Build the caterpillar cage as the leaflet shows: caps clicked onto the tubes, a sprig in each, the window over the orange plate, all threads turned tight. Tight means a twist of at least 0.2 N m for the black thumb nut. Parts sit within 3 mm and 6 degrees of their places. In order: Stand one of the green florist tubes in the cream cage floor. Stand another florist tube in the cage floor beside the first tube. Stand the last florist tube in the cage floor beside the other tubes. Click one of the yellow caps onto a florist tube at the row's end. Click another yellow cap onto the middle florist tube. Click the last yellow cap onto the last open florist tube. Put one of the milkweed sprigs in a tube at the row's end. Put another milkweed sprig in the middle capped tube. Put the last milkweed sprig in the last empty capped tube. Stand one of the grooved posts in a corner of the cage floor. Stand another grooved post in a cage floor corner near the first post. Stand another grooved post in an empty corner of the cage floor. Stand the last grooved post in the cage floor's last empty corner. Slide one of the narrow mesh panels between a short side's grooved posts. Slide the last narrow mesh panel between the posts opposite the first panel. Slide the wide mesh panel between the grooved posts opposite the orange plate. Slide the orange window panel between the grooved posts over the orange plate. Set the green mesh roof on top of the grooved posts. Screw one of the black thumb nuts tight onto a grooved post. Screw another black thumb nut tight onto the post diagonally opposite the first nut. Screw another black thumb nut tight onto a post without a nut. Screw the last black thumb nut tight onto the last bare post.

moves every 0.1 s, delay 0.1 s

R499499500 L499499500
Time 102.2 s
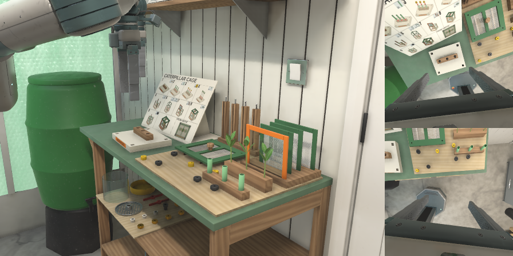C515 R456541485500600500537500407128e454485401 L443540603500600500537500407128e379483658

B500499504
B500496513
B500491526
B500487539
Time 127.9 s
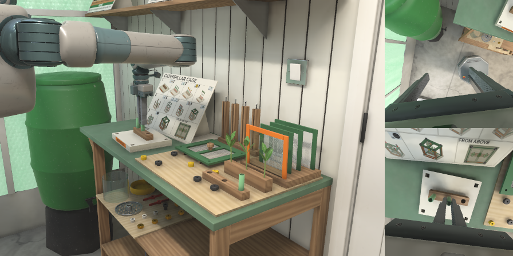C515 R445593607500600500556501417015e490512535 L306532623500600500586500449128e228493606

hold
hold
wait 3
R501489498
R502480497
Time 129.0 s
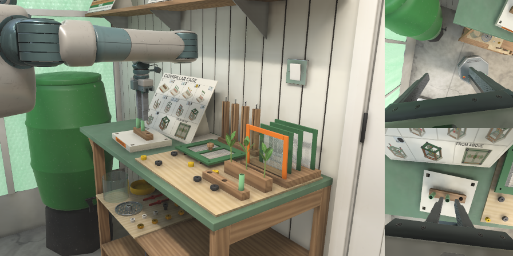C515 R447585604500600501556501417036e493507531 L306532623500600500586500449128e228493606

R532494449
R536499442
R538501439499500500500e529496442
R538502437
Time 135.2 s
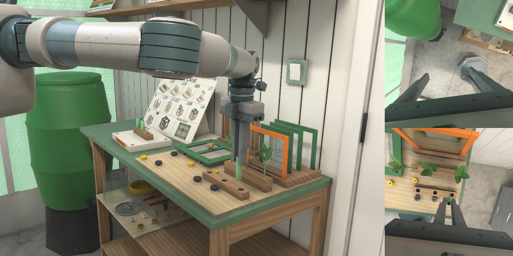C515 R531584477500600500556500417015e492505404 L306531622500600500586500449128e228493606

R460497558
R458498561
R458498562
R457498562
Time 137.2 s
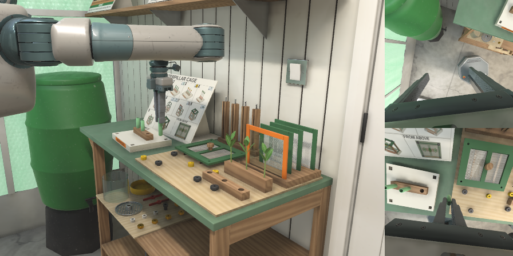C515 R465582576500600499556499417015e506505506 L306532623500600500586500449128e228493606

R468499548
R473503539
R481509527
R487513518
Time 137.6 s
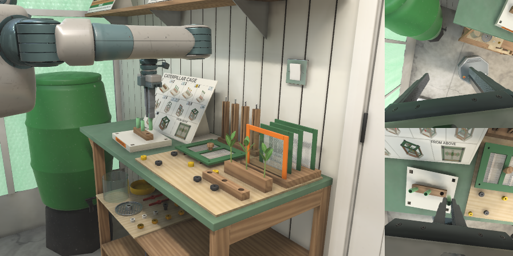C515 R454582592500600499556499417015e499505521 L306532623500600500586500449128e228493606

R494512509
hold
hold
hold
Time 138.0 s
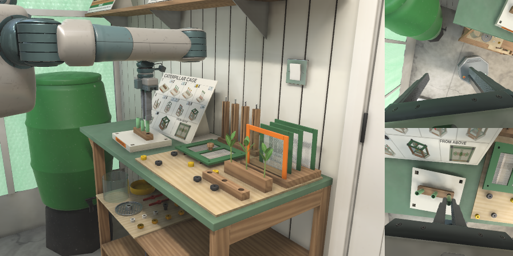C515 R452585595500600500556500417015e498507524 L306532623500600500586500449128e228493606

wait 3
R501499498
hold
hold
R501500498
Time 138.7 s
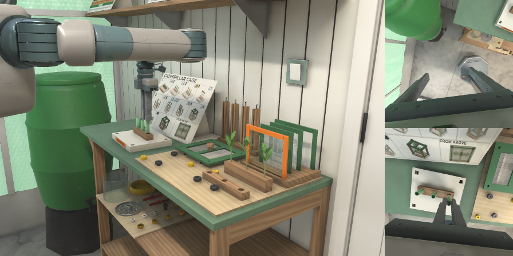C515 R452586595500600500556500417015e498507524 L306532623500600500586500449128e228493606

R501502498
R501504498
R501506498
R501506498
R501506498
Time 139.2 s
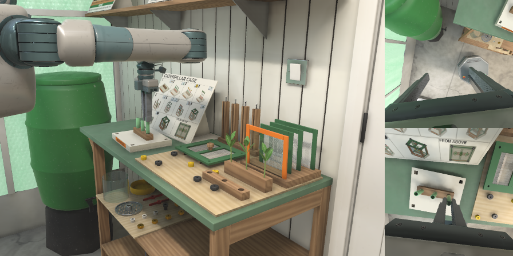C515 R452587595500600500556500417015e498508523 L306532623500600500586500449128e228493606

R500506498
R500507498
R500507498
R501507498
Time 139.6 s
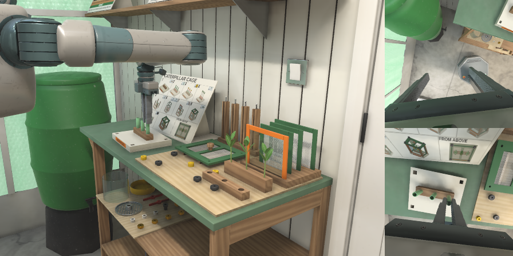C515 R452589595500600500556500417015e498510523 L306532623500600500586500449128e228493606

R501507498
R501507498
R501507498
R500506498
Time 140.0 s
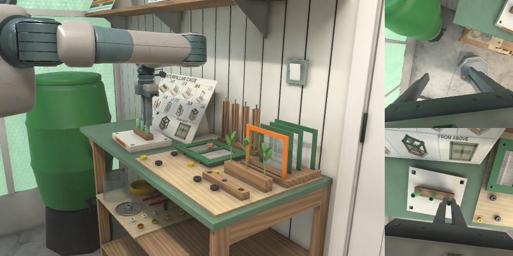C515 R452592595500600500556500417015e498511523 L306532623500600500586500449128e228493606

hold
hold
hold
R501499498500500500521
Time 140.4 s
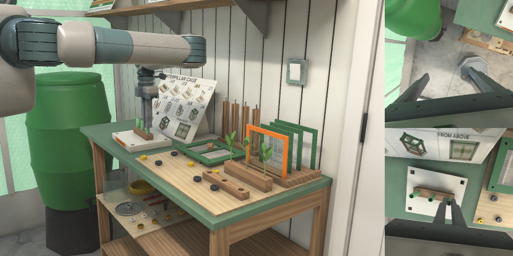C515 R452593595500600500556500417015e498512523 L306532623500600500586500449128e228493606

hold
hold
R500499499
hold
hold
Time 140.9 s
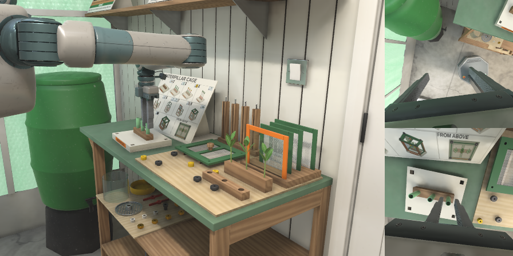C515 R452593595500600500556500417036e498512523 L306532623500600500586500449128e228493606

hold
R500489499
R500480498
R500473494
R500474488
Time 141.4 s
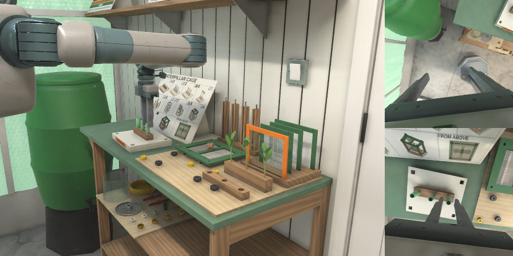C515 R452590595500600500556500417036e498509523 L306532623500600500586500449128e228493606

R501482477
R501491466500500500508
R501505451e516501468
R502514441e519506459
